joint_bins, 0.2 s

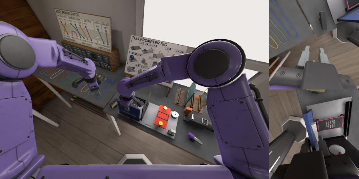R joints 129 -10 41 96 -25 -51 13, 432 39 961, 1 0 -100, 90 -43 1, 26. L joints 141 -2 -1 99 15 -49 -54, 520 249 1002, -1 1 -100, -91 -43 0, 29. Torso joints 820. Base. Head 0 52. Camera 126 0 1529, 62 0 -78, 0 -100 0

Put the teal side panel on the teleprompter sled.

138 134 134 131 136 117 128 70 128 128 128 128 128 128 128 78 128 128 128 128 128 128
